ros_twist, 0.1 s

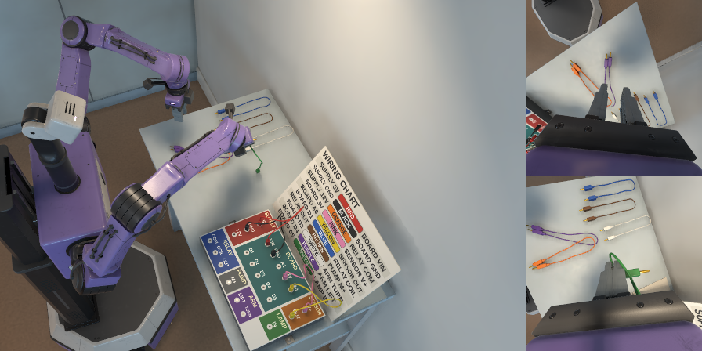R 557 42 197, 31 40 -86, 95 -8 30, 3. L 408 221 181, 1 1 -100, 54 84 1, 25. Base. Camera 256 -811 1454, 22 49 -84, 95 -32 6

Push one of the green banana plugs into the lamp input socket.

right_twist: {linear: {x: -0.210, y: -0.077, z: -0.246}, angular: {x: -0.72, y: 0.53, z: 0.00}}
right_gripper: {position: 0.000}
left_twist: {linear: {x: 0.000, y: 0.000, z: 0.000}, angular: {x: 0.00, y: 0.00, z: 0.00}}
left_gripper: {position: 0.025}
cmd_vel: {linear: {x: 0.000, y: 0.000}, angular: {z: 0.00}}
